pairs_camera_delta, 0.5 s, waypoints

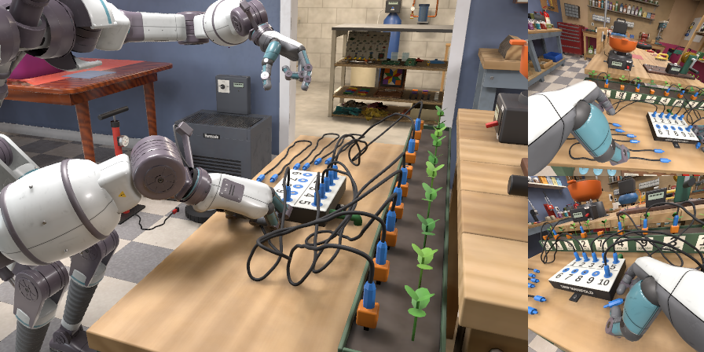R -10 85 901, 20 48 85, 96 9 -28, 15, tips 25 33 133, 25 84 136, 8 54 93. L 59 -241 1203, -6 95 -32, -100 -3 9, 50, tips 21 -9 153, 21 -106 154, 8 -54 93. Base. Camera 409, 0 -93 -37

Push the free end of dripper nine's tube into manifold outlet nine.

R: position x=+1 y=+3 z=+1 rotation rx=+0.0 ry=+0.1 rz=-0.1 grip=-9 thumb thumb_x=-1 thumb_y=+4 thumb_z=+0 index index_x=+2 index_y=-9 index_z=-1 middle middle_x=+0 middle_y=+0 middle_z=+0 | L: position x=+0 y=+0 z=+0 grip=-1 thumb thumb_x=+1 thumb_y=+0 thumb_z=+0 index index_x=+0 index_y=+0 index_z=+0 middle middle_x=+0 middle_y=+0 middle_z=+0 | base forward=+0 left=+0 turn_left=+0.0
